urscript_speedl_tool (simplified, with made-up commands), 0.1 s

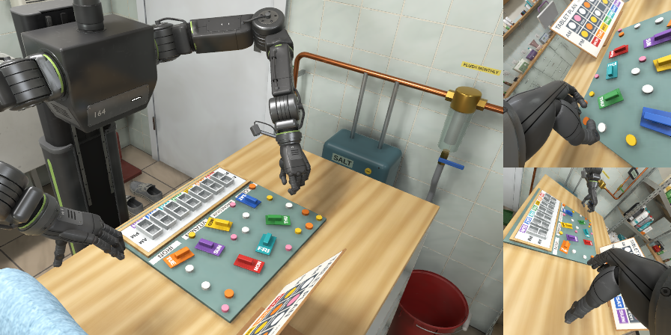R -255 539 497, 0 100 0, 92 0 39, 81, tips 13 -10 103, 18 89 104, 3 90 105, -11 90 102, -24 88 86. L 124 624 819, -1 100 0, -33 0 95, 14, tips 14 -20 91, 14 -58 91, 5 -37 63, -8 -34 56, -18 -33 50. Base. Camera 699, 3 57 82, 100 -5 0

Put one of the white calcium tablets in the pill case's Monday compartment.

right: speedl(in_tool([0.000, 0.000, 0.000, 0.00, 0.00, 0.00]), a=5)
right: rq_move(0)
right: set_thumb([0.000, 0.000, 0.000])
right: set_index([0.000, 0.000, 0.000])
right: set_middle([0.000, 0.000, 0.000])
right: set_ring([0.000, 0.000, 0.000])
right: set_little([0.000, 0.000, 0.000])
left: speedl(in_tool([-0.014, 0.006, 0.051, 0.00, 0.02, 0.16]), a=5)
left: rq_move(208)
left: set_thumb([0.000, 0.000, 0.000])
left: set_index([0.001, -0.012, 0.000])
left: set_middle([0.000, 0.000, 0.000])
left: set_ring([0.000, 0.000, 0.000])
left: set_little([0.000, 0.000, 0.000])
set_base([0.000, 0.000, 0.00])
